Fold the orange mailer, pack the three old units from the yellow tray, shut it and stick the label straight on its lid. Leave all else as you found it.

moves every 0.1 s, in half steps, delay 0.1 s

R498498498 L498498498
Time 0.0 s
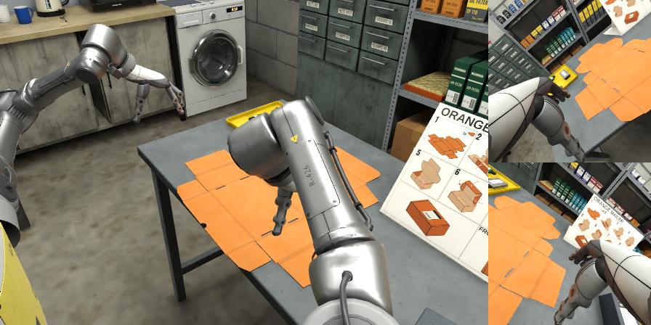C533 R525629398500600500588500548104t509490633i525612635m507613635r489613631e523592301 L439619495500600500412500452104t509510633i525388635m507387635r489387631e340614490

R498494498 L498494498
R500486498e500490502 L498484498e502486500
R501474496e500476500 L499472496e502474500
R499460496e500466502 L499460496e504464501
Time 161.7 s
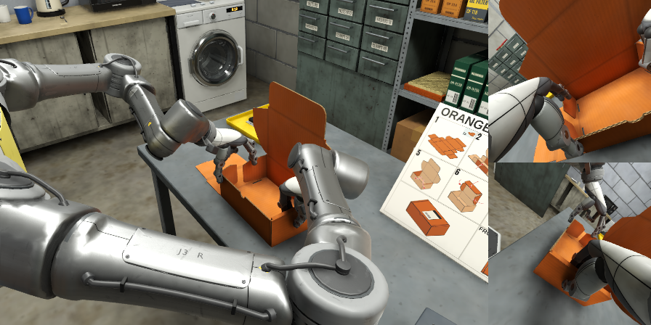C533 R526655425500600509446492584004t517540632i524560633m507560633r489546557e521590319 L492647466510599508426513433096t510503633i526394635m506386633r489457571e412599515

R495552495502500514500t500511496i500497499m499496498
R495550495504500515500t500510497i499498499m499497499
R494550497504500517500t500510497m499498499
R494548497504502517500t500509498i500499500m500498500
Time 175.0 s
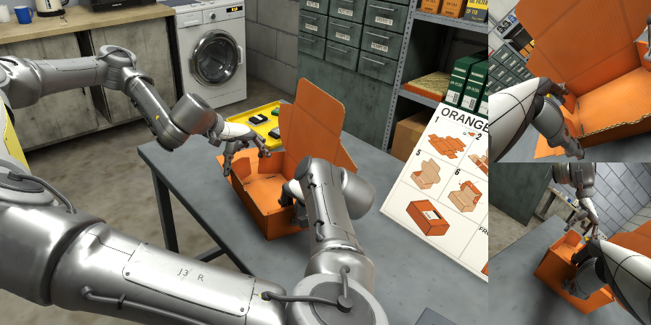C533 R525654426491597524455474586004t517540633i526561635m505559634r489546561e519595313 L498648473511599507417514445104t509507634i525379631m506393635r489457571e407594519

R493514495494502503500t503527488
R493514495494500503500t503527488
R493514495495500503500t503527488
Rt503527488
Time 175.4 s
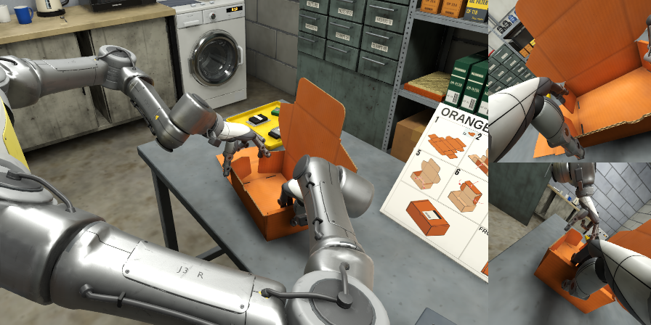C533 R524655426491597522456476587004t517540633i526561635m505559634r489547560e519595313 L498648473511599507417514445104t509507634i525379631m506393635r489457571e407594519

Rt503527488
R492512497t503527488
Rt503527488
Rt503527488
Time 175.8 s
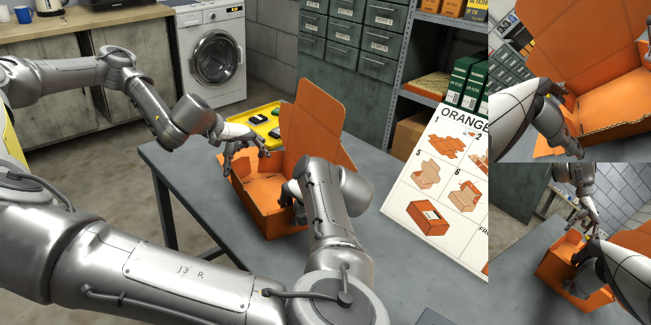C533 R524655426491597522456477587004t517540633i526561635m505559634r489547560e519594313 L498648473511599507417514445104t509507634i525379631m506393635r489457571e407594519

Rt502527488
Rt502527488
Rt502527488
Rt502527488 Lt499508498m500494500
Rt502527488 Lt498516494
Rt502527488 Lt498515494
Rt502527488 Lt499510495
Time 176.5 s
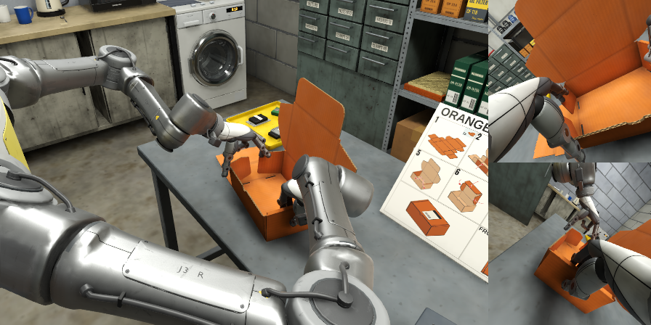C533 R524655426491597521456477587004t517540633i526561635m505559634r489547560e519594313 L498648473511599507417514445104t508518630i525379631m506388635r489457571e407594519

Rt502527488 Lt499504498
Rt502527488 Lt500501500
Rt502527488 Lt500499501
Rt502527488 Lt500501500
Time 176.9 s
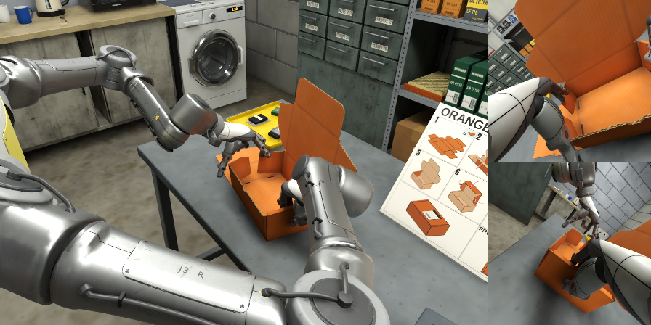C533 R524655426491597521456477587004t517540633i526561635m505559634r489547560e519594313 L498648473511599507417514445104t507524627i525379631m506387635r489457571e407594519

Rt502527488
Rt502527488m500488494
Rt502527488
Rt502528488
Rt502527488
Rt502527488
Rt502527488
Rt502528488 L496498499
Rt502528488
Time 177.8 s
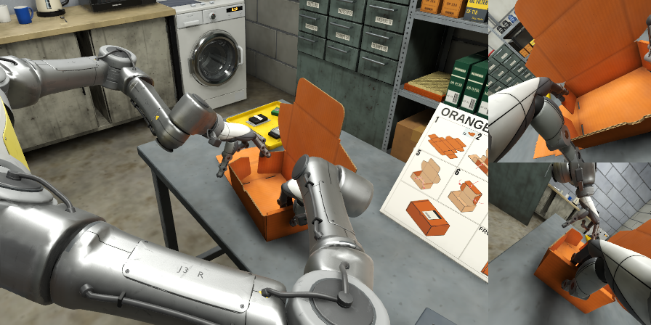C533 R524655426491597521456477587004t517540633i526561635m505559635r489547560e519594313 L498648473511599507417514445104t507524627i525379631m506387635r489457571e407594519

Rt502528488
Rt502527488
Rt501527488
Rt501527488
Rt501527488 L500496502502502498500
Rt501527488 L502490502505504493500
Rt501527488 L503486505505508491500
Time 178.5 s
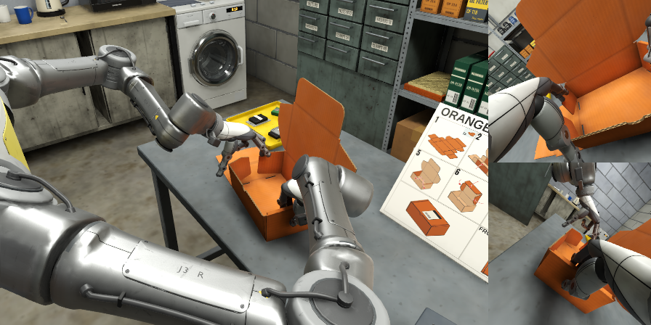C533 R524655426491597521456477587004t517540633i526561635m505559635r489547560e519594313 L498646473514599509417516447104t507525627i525379631m506387635r489457571e406594519

Rt501527488 L507486507505508491500
Rt501527488 L513490510503508492500
Rt501527488 L514496514501506496500
Rt501527488 L512502514498504502500
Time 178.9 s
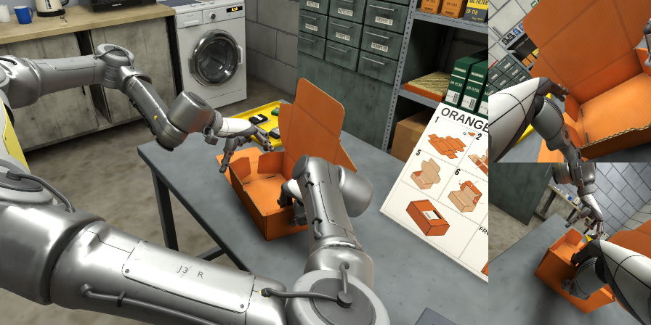C533 R524655426491597521456477587004t517540633i526561635m505559635r489547560e519594313 L501644475519598511415522452104t507525627i525379631m506387635r489457571e405593520

Rt501527488 L509506509495502507500
Rt501527488 L505508505495500507500
Rt501527488 L502508502497500508500
Rt501527488 L500506502497500506500
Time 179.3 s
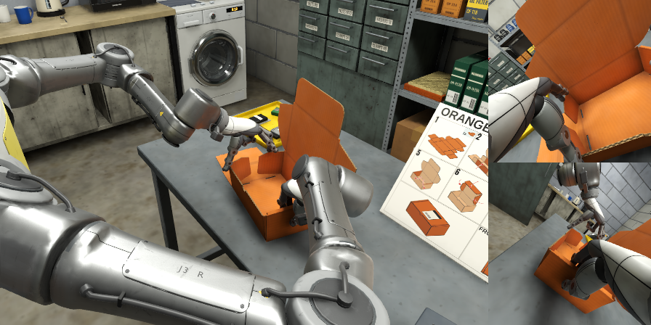C533 R524655426491597521456477587004t517540633i526561635m505559635r489547560e519594313 L502646476514599508414516452104t507525627i525379631m506387635r489457571e405592520

Rt501527488 Lt500499500
Rt501527488 Lt501496501
Rt501527488 Lt501493503m501501501
Rt501527488 Lt501495502
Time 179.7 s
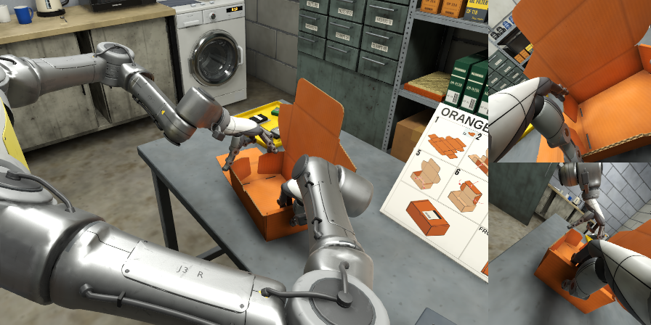C533 R524655426491597521456477587004t517540633i526561635m505559635r489547560e519594313 L502646476513599507413514452104t507525626i525379631m506386635r489457571e406592520

R494514497497502504500t499521491i498490496m501491495 Lt500501500
R494514497497504504500t499516494i498492497m501494497 L498504502m501503500
R494516497497508504500t498512496i498494498m501496498 L498506500500500502500m500503500
R494520497497510504500t498510497i499495499m500497499 L498508500497500504500
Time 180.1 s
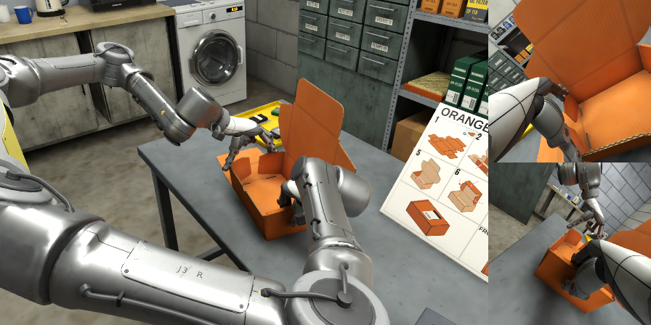C533 R524655426491597522458477588005t517539633i525561635m507559635r489547560e519594313 L502646476513599507413515452104t507526626i525379631m507386635r489457571e406592520

R494520497497510504500t498508497i499497499m500498499 L498508500m499502501
R494522497497508504500t500507498i500498499m499497499 L498510500497500504500m500502501
R494522497497506506500t500506498
Rt500506499i500499500m499498499
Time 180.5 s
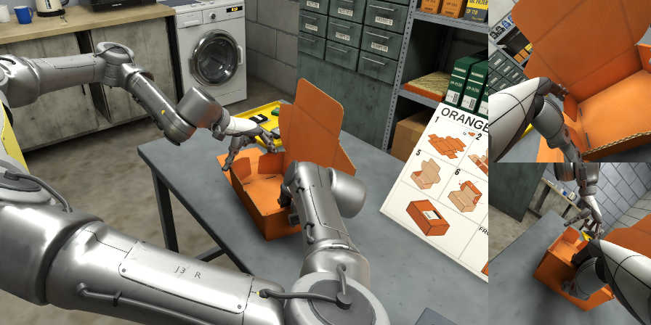C533 R524655426493597522463477590006t517538634i525560635m507560635r489547560e519593311 L502646476512599507413514452104t507525626i525379631m506385635r489457571e406592520

Rt500506499m500498499
R500502502500500500500t500506499r500499501 L500502502500500500500m500502501
Rt500506498
Lm500501500
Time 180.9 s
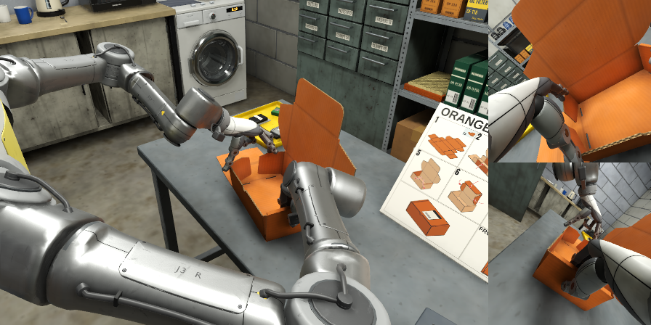C533 R524654426493597522463477590006t516538634i525561635m507560635r489546561e519593311 L503646476513599508414515452104t507526626i525379631m506386635r489457571e406592520

hold
hold
R496514497497502504500t500505499r500499501 L498506500495500503500
R495522495t500505499 L498512500495500505500
R495524495t500505499
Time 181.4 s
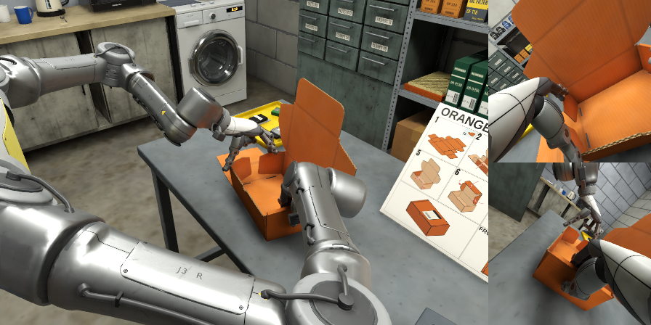C533 R524654426493597522464477590007t516538634i525561635m507560635r489546561e519593311 L502646476512599507413514452104t507526626i525379631m506385634r489457571e406592520

R494524497497500506500t500505499m500498499
Rt500505499r500499502
Rt500505499
Lm500501501
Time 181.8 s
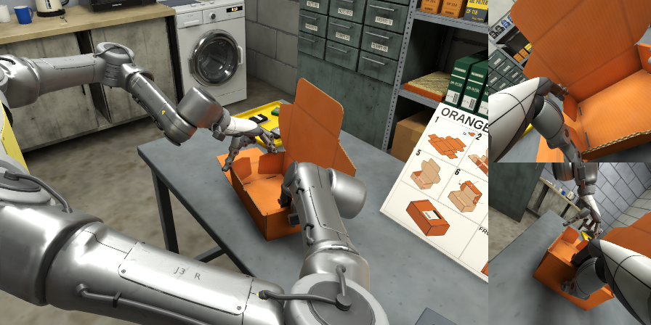C533 R524655426493597522464477590007t516538634i525561635m507560635r489546562e518594311 L502646476512599507413513452104t507526626i525379631m506385634r489457571e406592520

hold
L498512500
L496512499495500505500
L494514499
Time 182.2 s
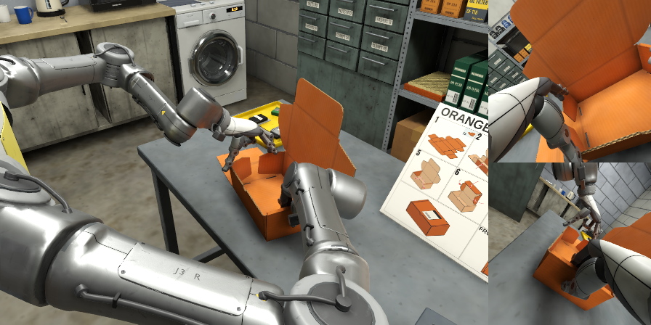C533 R524655426493597522464477590007t516538634i525561635m507561635r489546562e518594311 L502646476512599507413514452104t507526626i525379631m505384634r489457571e406592520

L494514499
L494516499
L494514499
L496514501495502505500
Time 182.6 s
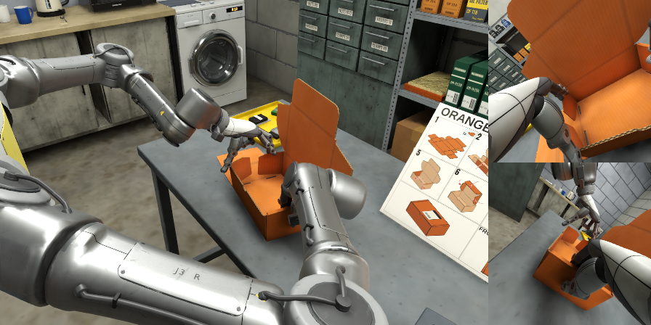C533 R524655426493597522464477590007t516538634i525561635m507561635r489546562e518594311 L501647475512599506414513452104t507526626i525379631m505383633r489457571e406593520

L498514502
hold
L498514502497500506500m501502501
hold
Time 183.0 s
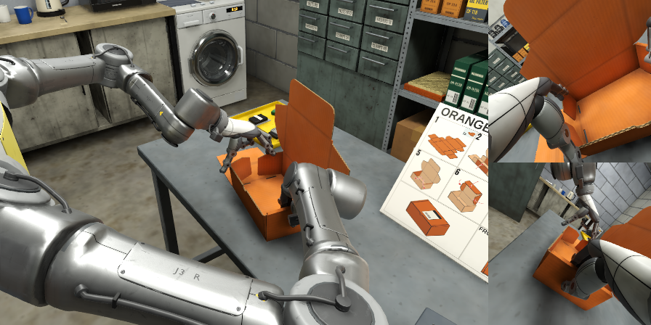C533 R524655426493597522464477590007t516538634i525561635m507561635r489546562e518594311 L501647475512599506413513452104t507526626i525379631m505384633r489457571e405593520

hold
Lt501492504m501500502
Lt501489505m502510503
hold
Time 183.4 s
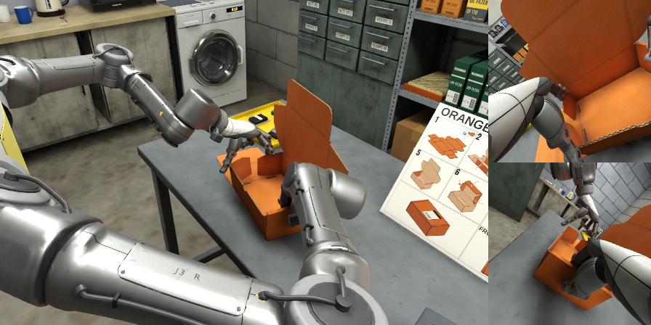C533 R524655426493597522464477590007t516538634i525561635m507561635r489546562e518594311 L501647475511599506413513452104t507524627i525379631m505385633r489457571e405593520

L500512502
Lt500497501
Lt501495502
hold
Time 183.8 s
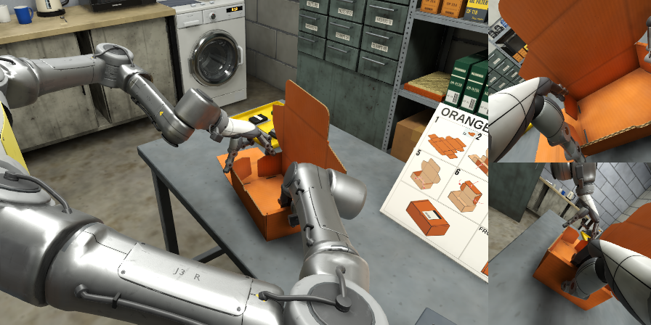C533 R524655426493597522464477590007t516538634i525561635m507561635r489546562e518594311 L501647475511599506413513452104t508516631i525379631m507388634r489457571e405593520

Lt500497501m500506501
hold
Lm500505501
hold
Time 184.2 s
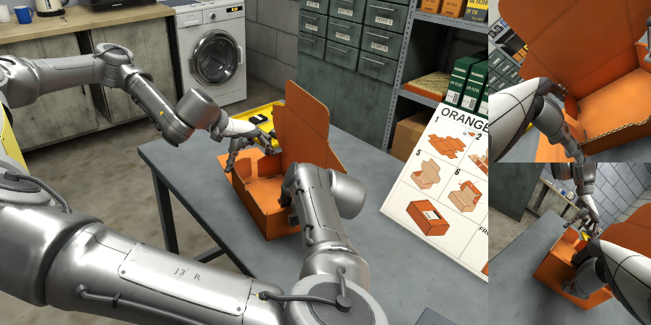C533 R524655426493597522464476590007t516538634i525561635m507561635r489546562e518594311 L501647475511599506413513452104t508514631i525379631m507388634r489457571e405593520

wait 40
R494524497
R494526497
R496528497 L500514502
R496530497 L502514502
R496534497 L503514505
R496536497495502505500 L503514505
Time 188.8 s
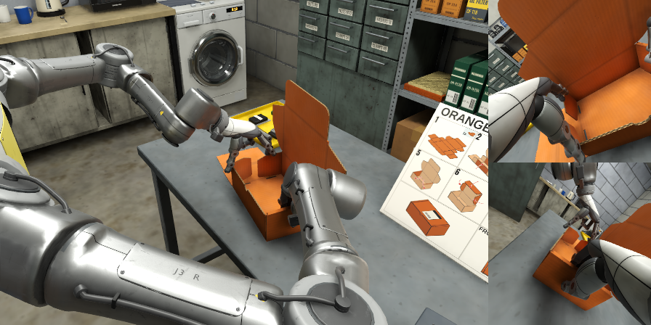C533 R524655426493597523464476590007t516538634i525561635m507561635r489546562e518594311 L501647475511599506413513452104t508514631i525379631m507388634r489457571e406593520

R496536497
R496536497 L502516502
hold
hold
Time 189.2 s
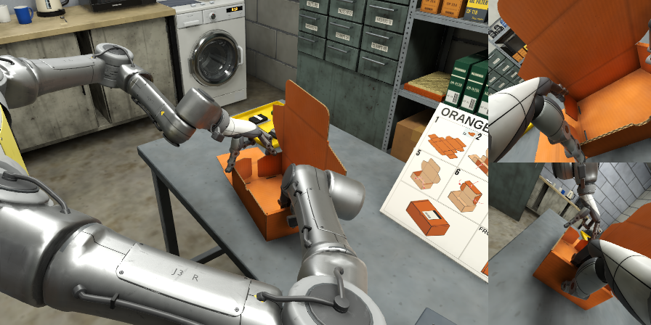C533 R524655426494597523464477590007t516538634i525561635m507560635r489546562e518594311 L502647476511599506413513452104t508514631i525379631m507390634r489457571e406593520

hold
R496534497495498507500t501509497i500497499m499496498 L500514502
R496534497495496507500t501515495i499494498m499493497r500499501 L496514499495496505500
R496534497495494507500t501516494r500499500 L490514497495494505500t500498501
R496532497495492507500t501516495m500493497 L487514494497492506500t500498501
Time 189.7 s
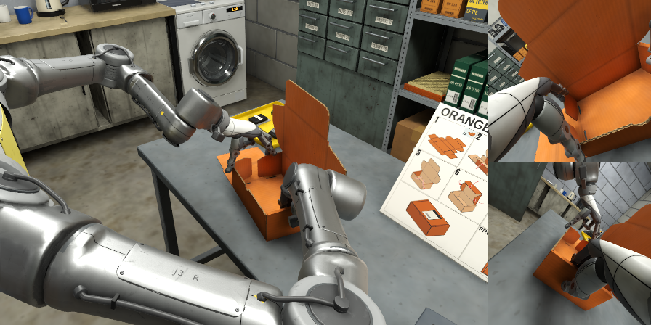C533 R524655426494597523462476590005t517538634i525560635m506560635r489547561e518595312 L501647475511599506414512451104t508514632i525379631m507388634r489457571e406593519

R497530495495490505500t501515495r500500499 L485514494497492506500m500504501
R497530495495490505500t501515495 L483512492497490504500t500499500
R496530497495492507500t501515495 L487512494
Rt501515495i499494497
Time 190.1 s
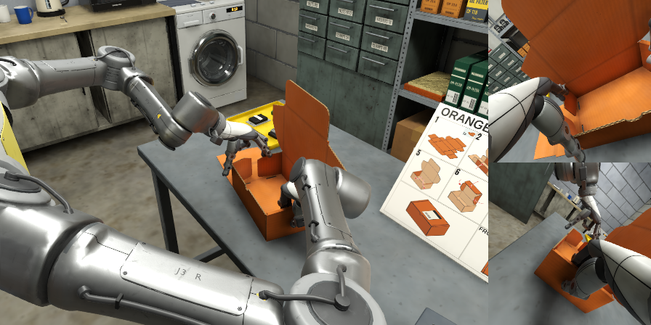C533 R524655426492597522456477587005t517539634i525561635m507559635r489547560e519595313 L498648474510599506417512445104t508512632i525379632m508389634r489457571e407595519

Rt501515495 L500502500497500504500
Rt501515495
Rt501515495 L500502502
R500500502500500500500t501515495 L500502502
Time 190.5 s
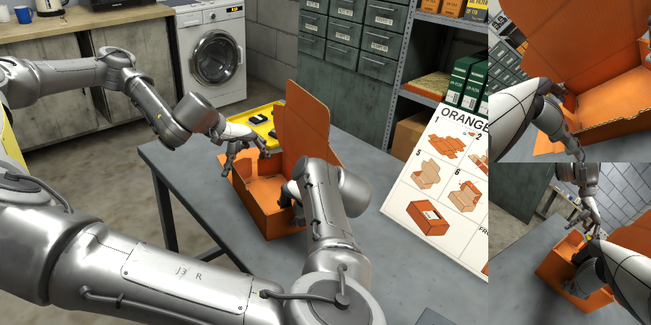C533 R524655426492597522455477586005t517539634i525561635m507559635r489547559e519596314 L498648473508599505417510445104t509511632i525379631m508391635r489457571e407595519

Rt501515495
Rt501515495
Rt501515495
Rt501515495
